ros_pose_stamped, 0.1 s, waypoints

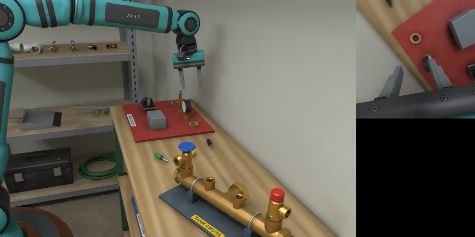R 747 262 170, 13 4 -99, -98 16 -12, 50. Camera 581 -829 494, 10 92 -39, 99 -11 0
pose: {position: {x: 0.7465, y: 0.2620, z: 0.1697}, orientation: {x: -0.648, y: 0.758, z: -0.025, w: 0.063}}
gripper: {position: 0.0500}

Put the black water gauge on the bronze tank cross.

pose: {position: {x: 0.7392, y: 0.3151, z: 0.1439}, orientation: {x: -0.752, y: 0.659, z: -0.001, w: 0.001}}
